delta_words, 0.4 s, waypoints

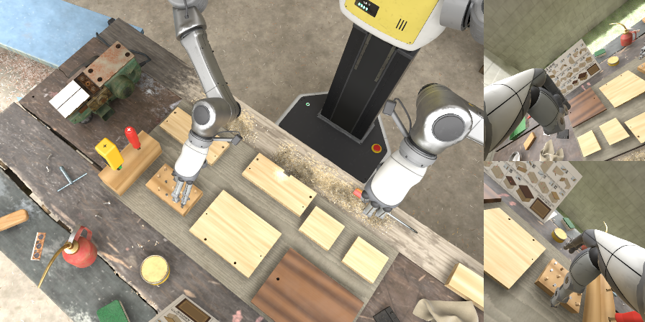R -118 1125 420, -8 100 -6, -50 -9 -86, 104, tips 9 -10 133, 26 112 135, 6 113 135, -11 43 72. L 273 828 275, 0 100 0, 61 0 79, 0, tips 23 -48 87, 19 -51 134, 7 -47 80, -10 -43 71. Base. Camera 2055, 2 92 40, 100 -2 0

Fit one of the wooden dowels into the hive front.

R right 3 down 17 away 16 tipaway 3 cw 8 tipright 5t500500500m500500500r500499501 L right 0t500500500i500499501m500500500r500500500 B500500500
